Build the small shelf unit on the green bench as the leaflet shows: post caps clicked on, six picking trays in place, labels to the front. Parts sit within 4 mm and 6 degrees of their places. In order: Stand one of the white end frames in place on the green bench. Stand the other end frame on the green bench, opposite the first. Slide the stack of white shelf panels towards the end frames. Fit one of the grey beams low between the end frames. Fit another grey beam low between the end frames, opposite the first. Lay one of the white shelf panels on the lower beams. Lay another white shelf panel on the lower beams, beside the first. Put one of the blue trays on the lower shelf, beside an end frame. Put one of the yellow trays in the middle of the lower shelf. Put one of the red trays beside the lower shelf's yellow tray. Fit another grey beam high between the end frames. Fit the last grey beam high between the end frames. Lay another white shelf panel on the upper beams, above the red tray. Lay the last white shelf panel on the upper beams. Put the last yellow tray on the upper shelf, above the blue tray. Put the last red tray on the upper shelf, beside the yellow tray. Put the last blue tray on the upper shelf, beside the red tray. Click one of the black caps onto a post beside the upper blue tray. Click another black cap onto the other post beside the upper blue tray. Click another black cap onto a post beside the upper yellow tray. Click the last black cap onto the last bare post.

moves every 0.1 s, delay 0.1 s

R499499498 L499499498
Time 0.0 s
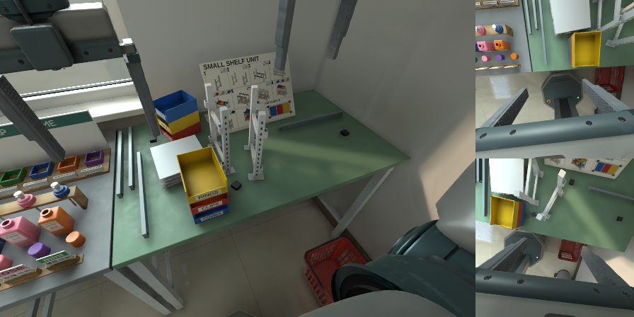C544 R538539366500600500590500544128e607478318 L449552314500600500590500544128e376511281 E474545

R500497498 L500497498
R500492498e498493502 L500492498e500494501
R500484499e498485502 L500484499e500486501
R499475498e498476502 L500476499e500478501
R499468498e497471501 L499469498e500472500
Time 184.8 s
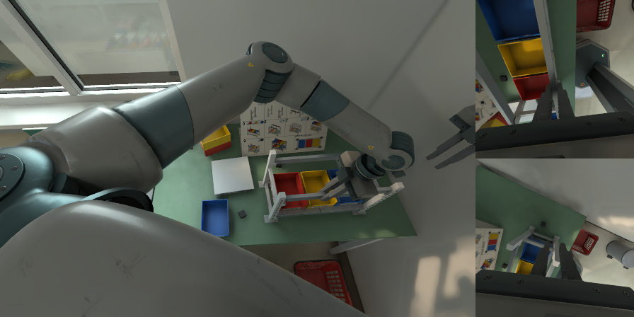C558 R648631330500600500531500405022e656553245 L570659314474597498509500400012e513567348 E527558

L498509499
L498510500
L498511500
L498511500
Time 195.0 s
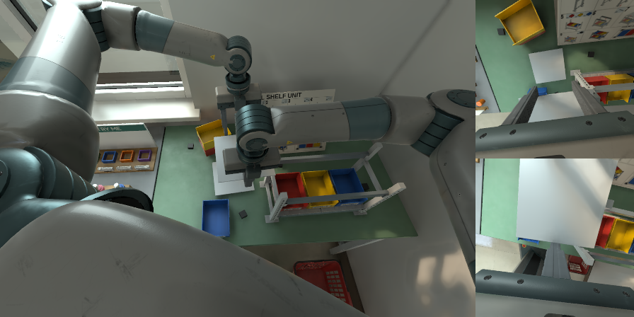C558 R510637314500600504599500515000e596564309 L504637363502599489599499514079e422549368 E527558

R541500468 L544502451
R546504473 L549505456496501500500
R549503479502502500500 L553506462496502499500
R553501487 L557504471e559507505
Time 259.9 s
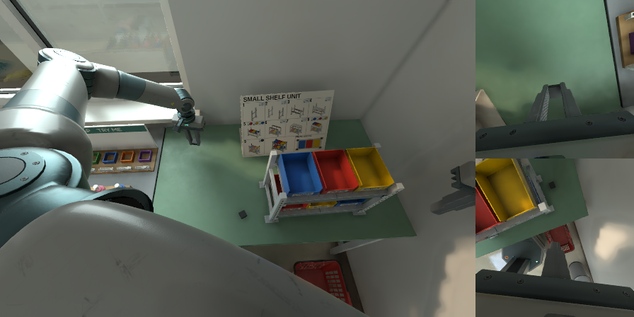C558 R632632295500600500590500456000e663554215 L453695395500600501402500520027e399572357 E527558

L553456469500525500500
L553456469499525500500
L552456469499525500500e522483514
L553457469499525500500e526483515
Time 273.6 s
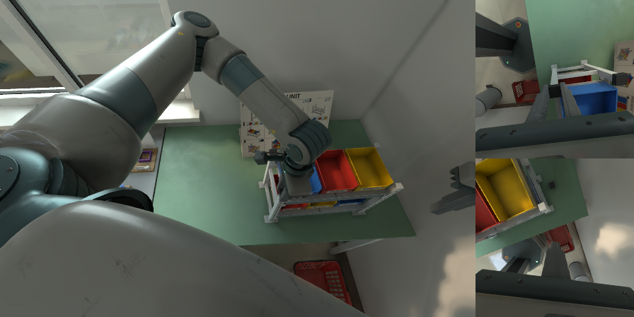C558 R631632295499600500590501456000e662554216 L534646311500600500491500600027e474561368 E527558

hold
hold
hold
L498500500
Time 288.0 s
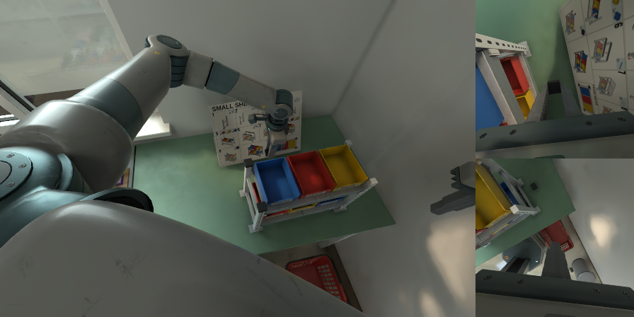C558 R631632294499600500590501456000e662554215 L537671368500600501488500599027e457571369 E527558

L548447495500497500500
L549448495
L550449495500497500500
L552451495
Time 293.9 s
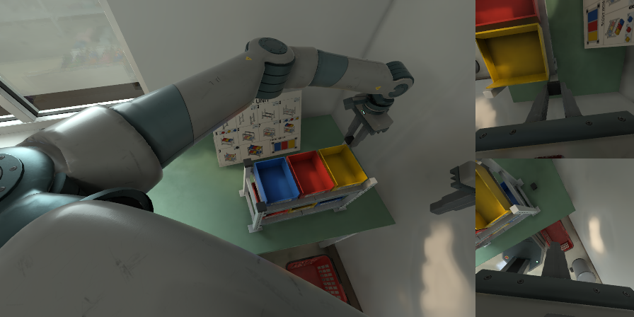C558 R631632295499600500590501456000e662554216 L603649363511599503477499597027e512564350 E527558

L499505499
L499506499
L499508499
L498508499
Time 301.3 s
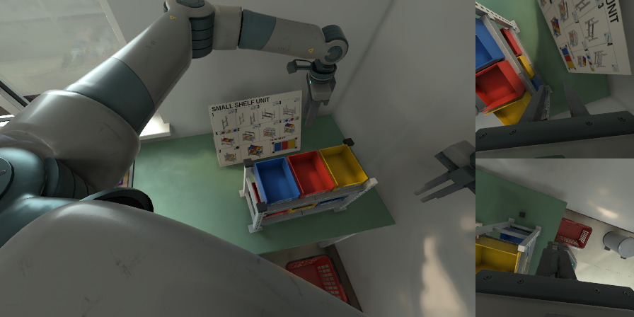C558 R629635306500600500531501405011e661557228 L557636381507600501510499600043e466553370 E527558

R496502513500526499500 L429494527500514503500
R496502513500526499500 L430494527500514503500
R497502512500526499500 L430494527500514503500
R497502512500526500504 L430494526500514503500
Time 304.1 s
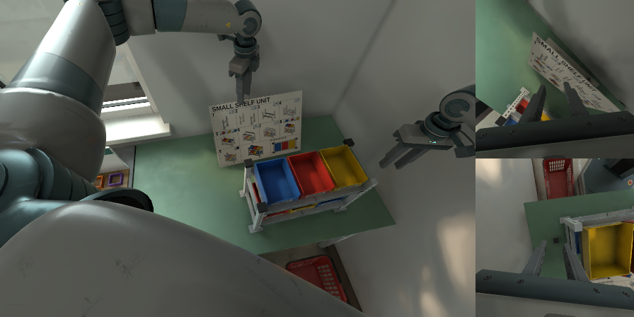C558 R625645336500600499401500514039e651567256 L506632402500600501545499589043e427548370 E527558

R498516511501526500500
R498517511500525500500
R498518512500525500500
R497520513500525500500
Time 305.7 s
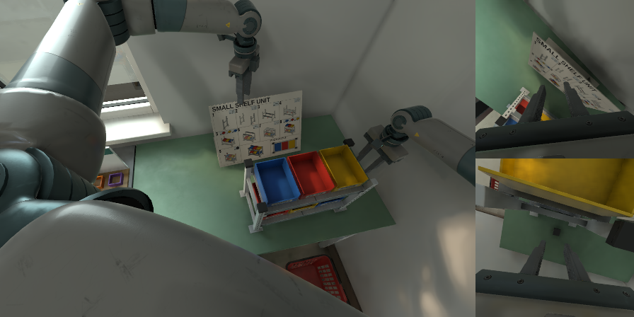C558 R622677352500600500470500596043e635588271 L506632402500600501545499589043e427548370 E527558

R499561503501503500500
R500565501
R500556499
R499543498
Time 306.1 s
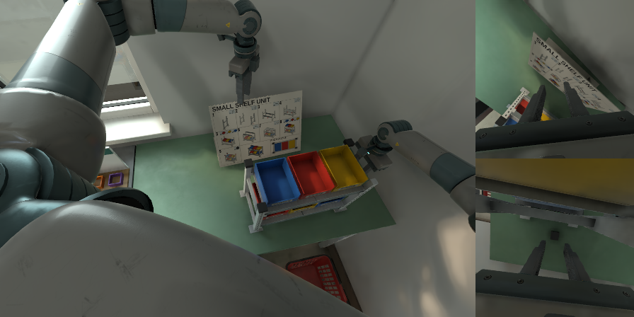C558 R622696353499600499475500597043e626597274 L506632402500600501545499589043e427548370 E527558

R500525498
hold
R500503499
hold
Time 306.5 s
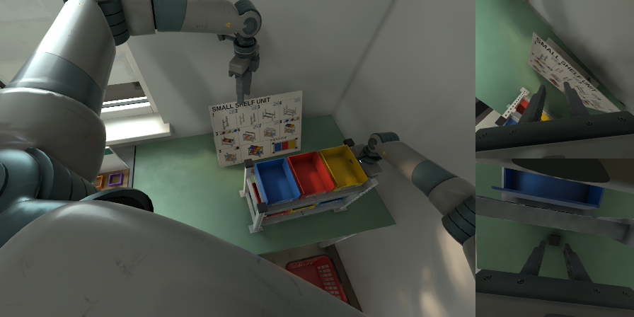C558 R622705353499600500475500597043e622601275 L506632402500600501545499589043e427548370 E527558

hold
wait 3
L502499498
hold
hold
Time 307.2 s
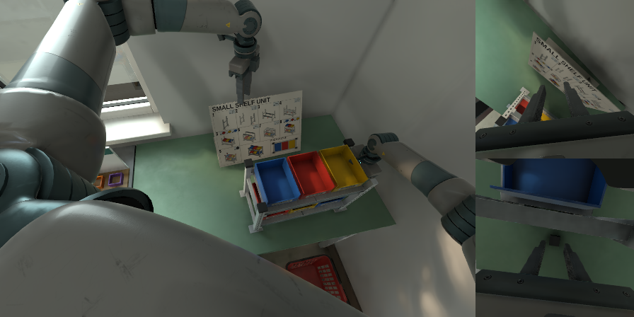C558 R622705353500600500475500597043e622601275 L506632402500600500545499589043e428548370 E527558

hold
hold
R500505498
R501511498
R501519498500500499500
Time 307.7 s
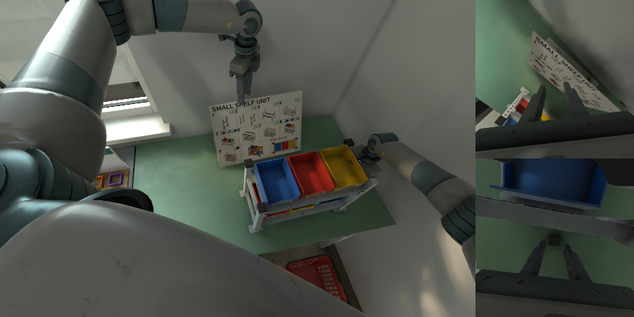C558 R622706353500600500475500597043e621601276 L506632402500600500545499589043e428548370 E527558

R501523499
R500522499
R500518499
hold
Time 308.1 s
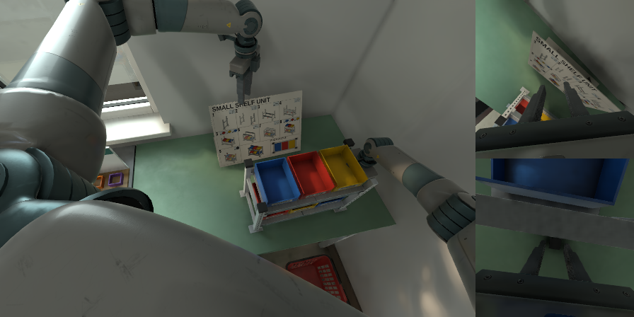C558 R623713353500600500475500597043e616605278 L506632402500600501545499589043e428548370 E527558

R500505498
hold
R499499498500500500460
R499499498500500500460
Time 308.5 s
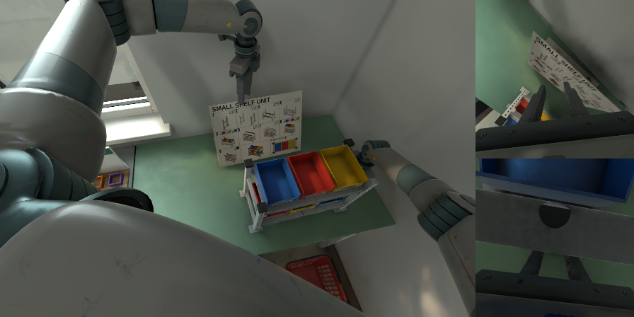C558 R623715353500600500475500597041e614606279 L506632402500600501545499589043e428548370 E527558

R499498498500500500473
hold
hold
R500494498
R500488499
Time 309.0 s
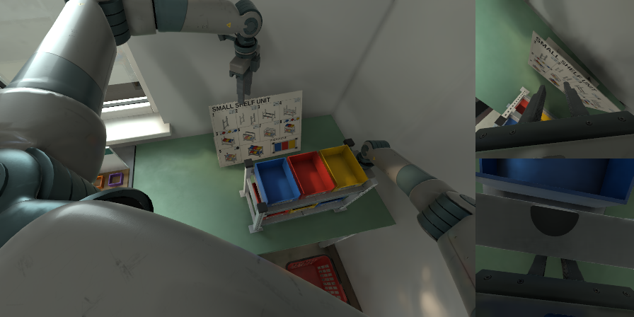C558 R622715353500600500475500597027e615605279 L506632402500600500545499589043e428548370 E527558

R500480499
R500474498
R500475498
R500478498
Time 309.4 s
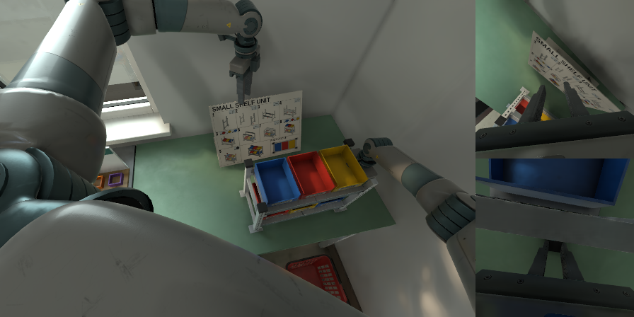C558 R622710353501600500475500597027e620602276 L506632402500600500545499589043e428548370 E527558

R500486498
hold
hold
hold
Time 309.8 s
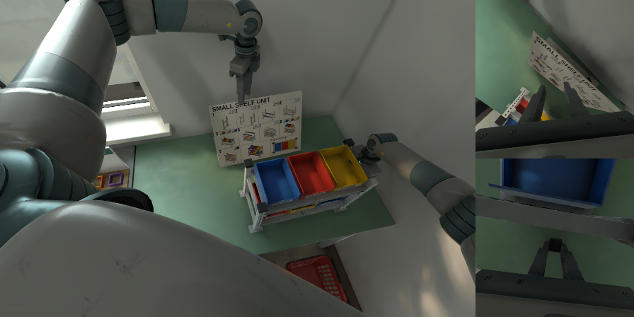C558 R622705353500600500475500597027e622601276 L506632402500600500545499589043e428548370 E527558

hold
hold
hold
R500498498
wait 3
R500489498
R500477498
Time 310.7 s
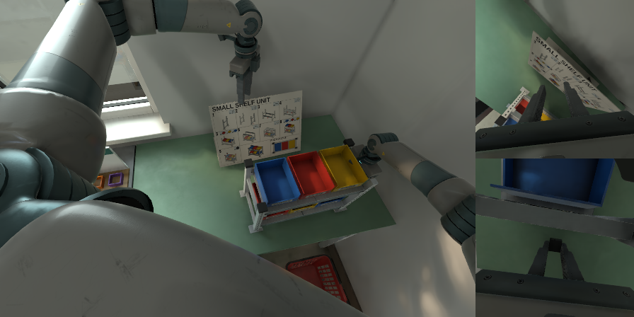C558 R623705353500600500475500597027e623600275 L506632402500600500545499589043e428548370 E527558

R500458499
R499443499
R500432497
R499426494
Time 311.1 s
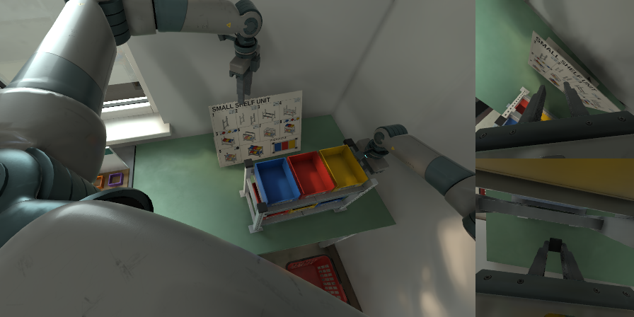C558 R623689353501600501475500597027e631593272 L506632402500600500545499589043e428548370 E527558

R497425490e527462491
R495425485
R493426480
R492427476499501501500
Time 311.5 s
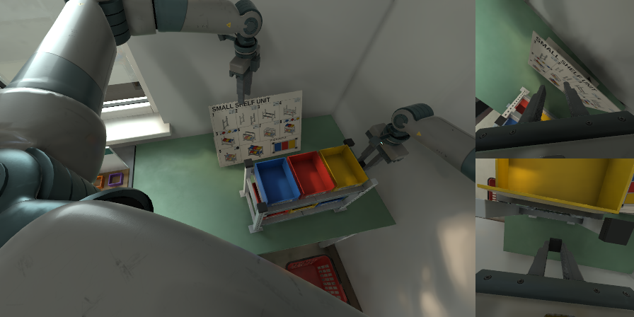C558 R621665349501600501475499597027e640581267 L506632402500600500545500589043e428548370 E527558

R490429471
R489432466
R486441458499501501500
R484454451
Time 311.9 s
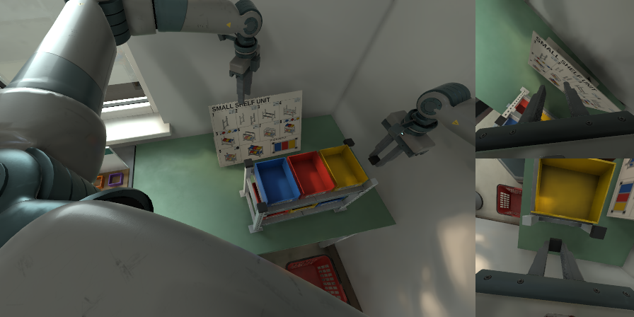C558 R618644340501600501476499597027e648571259 L506632402500600500545500589043e428548370 E527558

R483479450499501501500
R484504454
R489521467
R493526481
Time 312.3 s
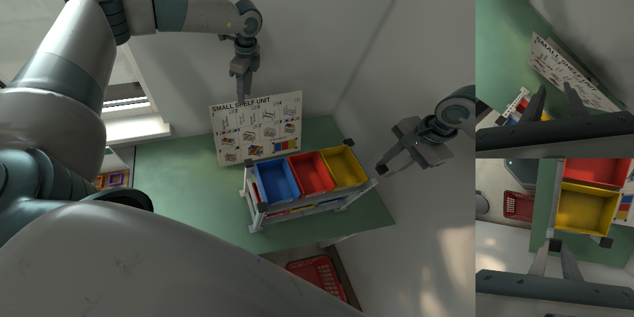C558 R613641326500600501476499597027e653571250 L506632402500600501545499589043e428548370 E527558

R497519492
R498511497
hold
hold
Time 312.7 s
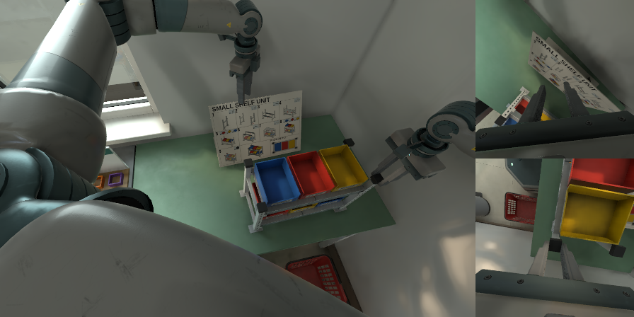C558 R613646324500600500477500597027e653573248 L506632402500600500545500589043e428548370 E527558

R499499498
hold
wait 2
R499499500
hold
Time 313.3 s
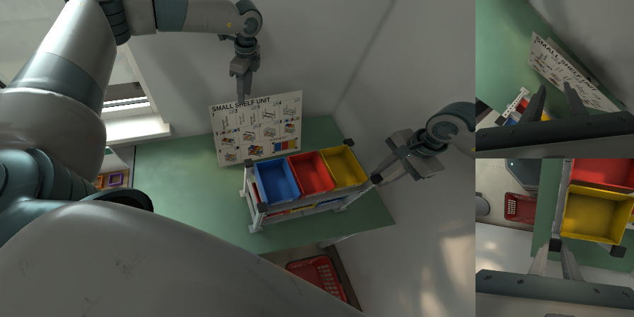C558 R613646324500600500477500597027e653573248 L506632402500600501545499589043e428548370 E527558

hold
hold
R499500499501501499500
R500502499
R500503498
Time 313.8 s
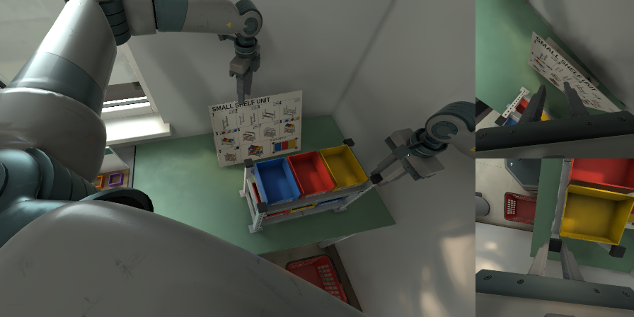C558 R613646324500600501477499597027e653573248 L506632402500600501545499589043e428548370 E527558

R500504498500500499500
R499506499
R499507499
R499508499
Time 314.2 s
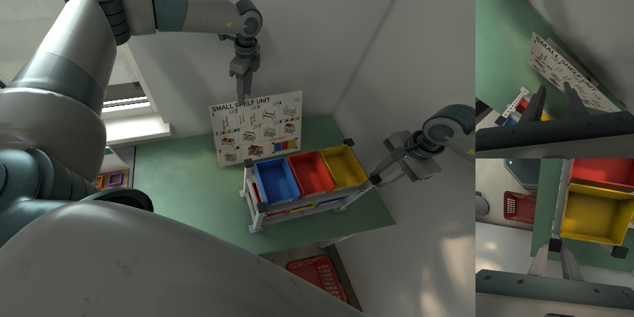C558 R613648324501600500477500597027e652574248 L506632402500600501545499589043e428548370 E527558

R500509499e498502503
R500509499
R500508499
R500507499
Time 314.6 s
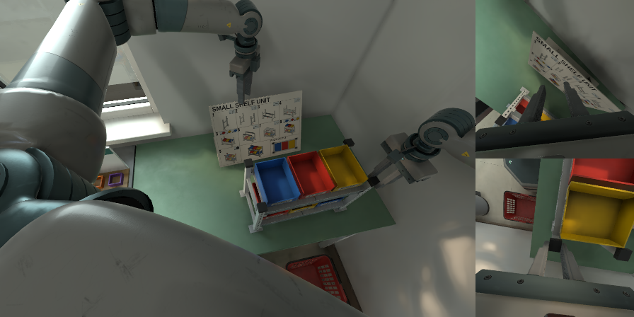C558 R613651324501600500477500597027e652575249 L506632402500600501545499589043e428548370 E527558

hold
R500506499
R500504499
R500502499
R500501499
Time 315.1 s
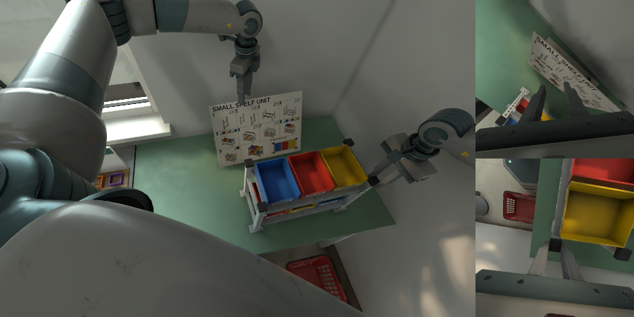C558 R613651324501600501477500597027e652575249 L506632402500600501545499589043e429548371 E527558

R500500499
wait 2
R499499499
R499498499
R499497499
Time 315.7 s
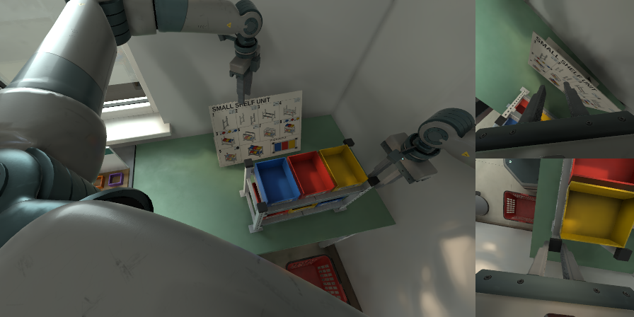C558 R613650324501600501477500597027e652575249 L506632402500600501545499589043e428548370 E527558

hold
hold
R499497499500500500516
hold
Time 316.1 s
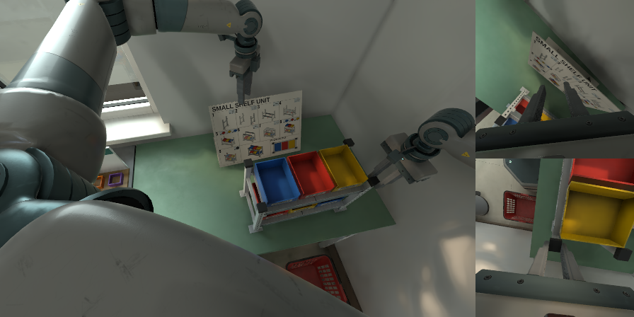C558 R612650324501600501477500597030e652575248 L506632402500600500545499589043e428548370 E527558

hold
R500500499
hold
hold
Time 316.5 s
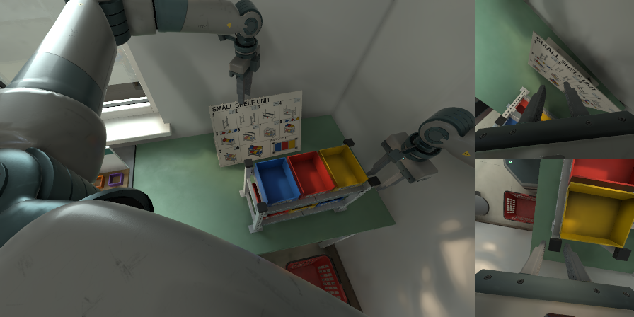C558 R613650324501600500477500597043e652575249 L506632402500600501545499589043e428548370 E527558

hold
hold
R499490498
R500481498
R500473496500498500500
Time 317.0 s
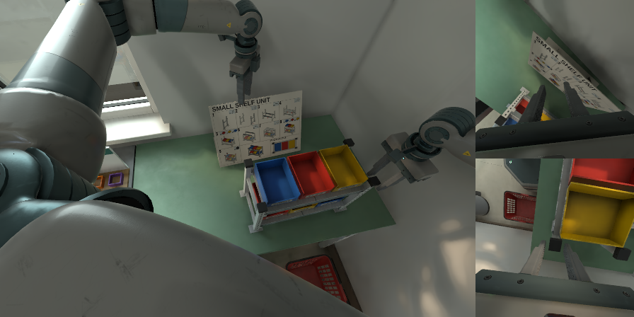C558 R613648324501600501477500597043e652574248 L506632402500600501545499589043e428548370 E527558

R500472493500495500506
R501477490500488500500
R502482488500482500503
R503488485500478500500
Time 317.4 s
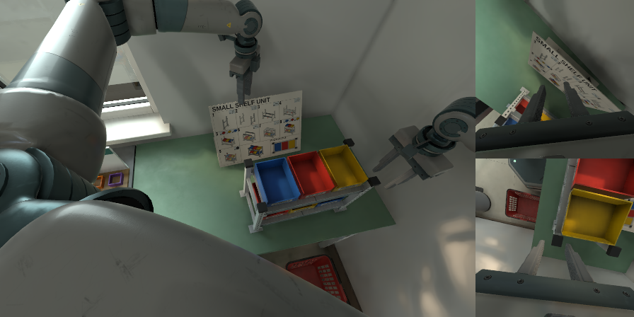C558 R613640321501600501467500594052e654570246 L506632402500600500545499589043e428548370 E527558

R503492484500476500505
R503494483500475500500
R503494482500474500504
R502494482500474500500
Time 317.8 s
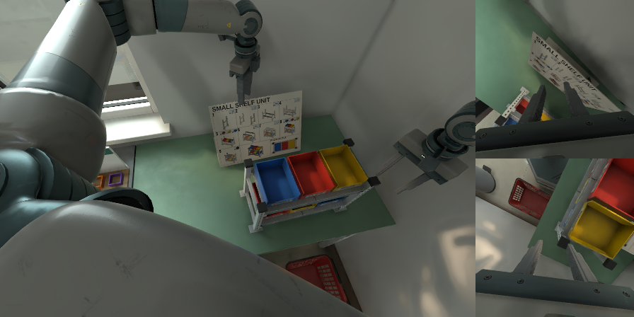C558 R614638316501600501442500582061e656568242 L506632402500600500545499589043e428548370 E527558

R503494481500475500505e506492485
R502494481500475500500e505491487
R503494481500475500504
R502495482499475500500
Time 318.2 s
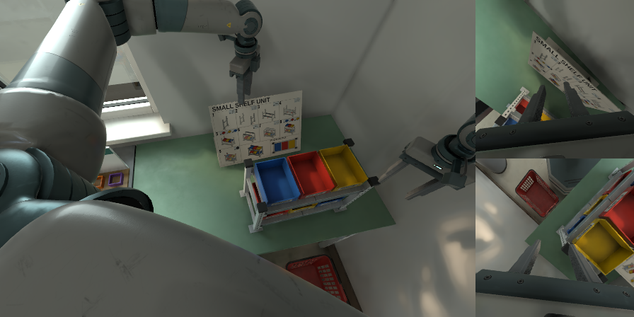C558 R615636311501600502422500562070e658565236 L506632402500600500545499589043e428548370 E527558

R503495482499475500504
R503494482499475500500
R503494482500474501505
R503494482500474501500
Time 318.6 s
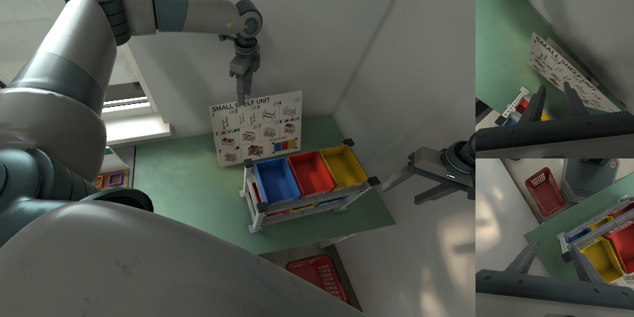C558 R616635305500600501407500538079e660563231 L506632402500600500545499589043e428548370 E527558

R502494482500474500504
R503494482500475500500
R502494481500475500504
R503495482500475500500
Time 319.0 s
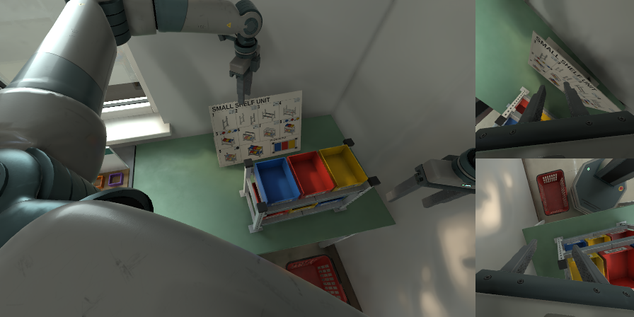C558 R618633300500600501400500510087e661562226 L506632402500600501545499589043e428548370 E527558

R503495482500475500505
R503495482500475500500
R503494481499475500504
R502494482499475500500e502492488
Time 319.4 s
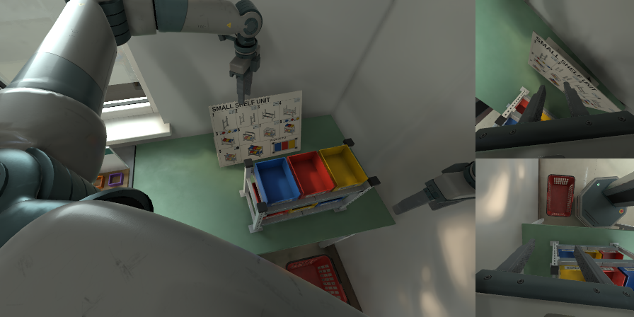C558 R619632294499600501402500481096e662560220 L506632402500600501545499589043e428548370 E527558

R502494482500475500504
R502494482500475500500
R502494481500475500500
R503495482500475500500
